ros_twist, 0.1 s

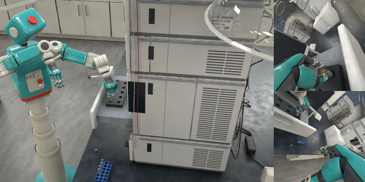R 322 41 384, 0 0 -100, 100 0 0, 63, tips 10 -8 81, 14 69 82, 3 70 83, -8 70 80, -19 69 68. L 474 218 313, 11 0 -99, -99 12 -11, 6, tips 11 -21 82, 16 -36 84, 4 -38 83, -7 -27 40, -14 -27 36. Camera 1469 -341 1147, -66 47 -58, 59 81 -1

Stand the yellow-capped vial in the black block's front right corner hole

right_twist: {linear: {x: -0.003, y: -0.004, z: 0.001}, angular: {x: 0.00, y: 0.00, z: 0.00}}
right_gripper: {position: 0.063}
right_thumb: {thumb_x: 0.000, thumb_y: 0.000, thumb_z: 0.000}
right_index: {index_x: 0.000, index_y: 0.000, index_z: 0.000}
right_middle: {middle_x: 0.000, middle_y: 0.000, middle_z: 0.000}
right_ring: {ring_x: 0.000, ring_y: 0.000, ring_z: 0.000}
right_little: {little_x: 0.000, little_y: 0.000, little_z: 0.000}
left_twist: {linear: {x: -0.002, y: -0.001, z: -0.022}, angular: {x: 0.00, y: 0.00, z: 0.00}}
left_gripper: {position: 0.000}
left_thumb: {thumb_x: 0.000, thumb_y: 0.000, thumb_z: 0.000}
left_index: {index_x: 0.000, index_y: 0.000, index_z: 0.000}
left_middle: {middle_x: 0.000, middle_y: 0.000, middle_z: 0.000}
left_ring: {ring_x: 0.000, ring_y: 0.000, ring_z: 0.000}
left_little: {little_x: 0.000, little_y: 0.000, little_z: 0.000}
